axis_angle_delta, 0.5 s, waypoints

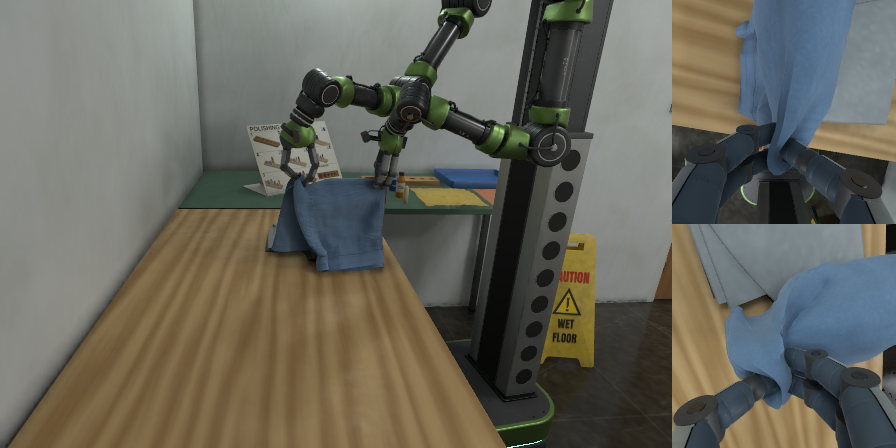R 640 67 1028, -12 7 -99, -96 24 13, 0, tips 0 -9 143, 12 7 146, -12 4 146. L 434 75 1021, 18 -7 -98, -2 -100 7, 0, tips 0 4 145, 12 -10 148, -12 -12 145. Base. Camera 838 1181 1312, -24 -91 -33, -97 24 4

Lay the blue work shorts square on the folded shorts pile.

right position: 1.0 -16.0 -12.6; rotation: 0.97 -0.04 -0.25 10.8; thumb: 0.0 1.8 -0.9; index: 0.0 -1.8 -0.9; middle: 0.0 -1.7 -0.9
left position: 1.0 -15.0 -12.2; rotation: 0.86 -0.49 0.15 4.5; thumb: 0.0 -2.3 -1.3; index: 0.0 2.3 -1.1; middle: 0.0 1.5 -0.6
base: 0.0 0.0 0.0
